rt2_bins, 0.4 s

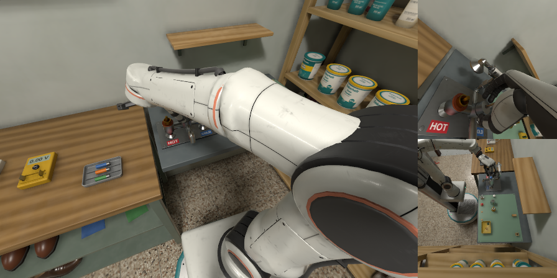R 550 74 975, 8 -31 -95, 96 -25 16, 42, tips 21 35 177, 34 99 178, 9 99 178, -14 57 93, -31 55 84. Base. Head -17 49. Camera 16 134 1416, 63 -20 -75, -30 -96 0

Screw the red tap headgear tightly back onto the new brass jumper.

0 128 127 166 128 128 128 189 128 129 128 128 127 128 128 126 128 128 128 127 128 128 128 128 128 128 128 128
